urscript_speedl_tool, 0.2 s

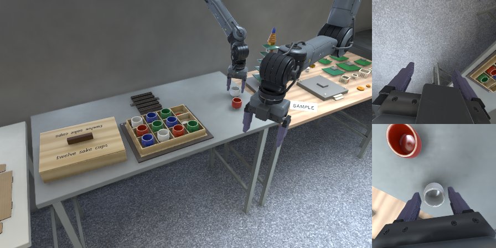R 263 723 1254, 0 100 0, -95 0 32, 66. L 223 502 607, 0 100 0, -78 0 62, 94. Base. Camera 770, 0 61 79, 100 0 0

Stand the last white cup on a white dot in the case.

speedl(in_tool([0.000, 0.000, 0.000, 0.00, 0.00, -0.04]), a=5) # right
rq_move(186) # right
speedl(in_tool([0.000, 0.000, 0.000, 0.00, 0.00, 0.00]), a=5) # left
rq_move(0) # left
set_base([0.000, 0.000, 0.00])
